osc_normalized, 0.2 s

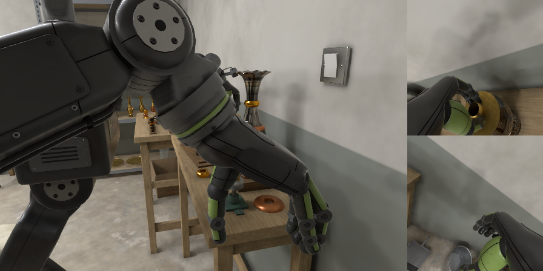R 288 -414 244, 0 0 -100, 99 -17 0, 69, tips 15 5 125, 21 89 126, 4 89 125, -12 90 122, -27 89 109. L 529 365 207, 0 1 -100, -86 -50 0, 21, tips 16 -28 124, 24 -63 125, 6 -65 125, -10 -43 56, -22 -42 51. Base. Camera 178 -633 429, 22 93 -30, 97 -23 -2

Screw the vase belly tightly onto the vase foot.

[0.000, 0.000, 0.000, 0.000, 0.000, 0.000, -0.45, 0.000, 0.000, 0.000, 0.000, 0.000, 0.000, 0.000, 0.000, 0.000, 0.000, 0.000, 0.000, 0.000, 0.000, 0.000, -0.003, -0.022, -0.044, 0.000, 0.000, 0.000, 0.86, 0.000, 0.000, 0.000, 0.000, 0.000, 0.000, 0.000, 0.000, 0.000, 0.000, 0.000, 0.000, 0.000, 0.000, 0.000, 0.000, 0.000, 0.000]
